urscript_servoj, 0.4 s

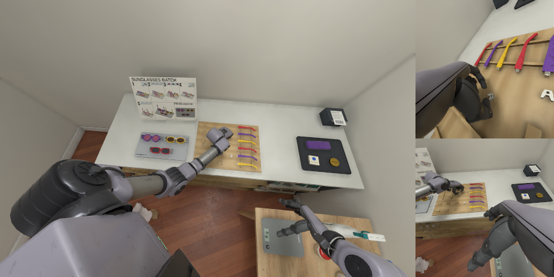R joints 9 31 117 -120 100 -158, 365 -174 1145, -43 37 -82, 90 28 -34, 96, tips 15 -12 123, 26 105 124, 5 106 125, -16 106 122, -40 102 103. L joints 16 -4 63 -6 -42 4, 565 240 853, 0 0 -100, -100 -2 0, 11, tips 16 -28 109, 22 -65 110, 5 -44 74, -11 -40 66, -27 -37 60. Torso joints 716. Base. Head 46 65. Camera 202 43 1727, 29 30 -91, 71 -70 0
servoj([0.1515, 0.5389, 2.0481, -2.0911, 1.7502, -2.7661]) # right
rq_move(0) # right
set_thumb([0.015, -0.012, 0.123]) # right
set_index([0.026, 0.105, 0.124]) # right
set_middle([0.005, 0.106, 0.125]) # right
set_ring([-0.016, 0.106, 0.122]) # right
set_little([-0.040, 0.102, 0.103]) # right
servoj([0.2712, -0.0630, 1.1018, -0.1054, -0.7306, 0.0736]) # left
rq_move(225) # left
set_thumb([0.016, -0.028, 0.109]) # left
set_index([0.022, -0.065, 0.110]) # left
set_middle([0.005, -0.044, 0.074]) # left
set_ring([-0.011, -0.040, 0.066]) # left
set_little([-0.027, -0.037, 0.060]) # left
set_torso([0.716])
set_base([0.000, 0.000, 0.0000])
set_head([0.7944, 1.1366])

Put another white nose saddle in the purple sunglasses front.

servoj([0.2812, -0.0591, 1.0616, -0.1040, -0.6991, 0.0751]) # left
set_index([0.022, -0.064, 0.110]) # left
set_middle([0.005, -0.043, 0.074]) # left
set_ring([-0.011, -0.040, 0.065]) # left
set_little([-0.027, -0.037, 0.059]) # left
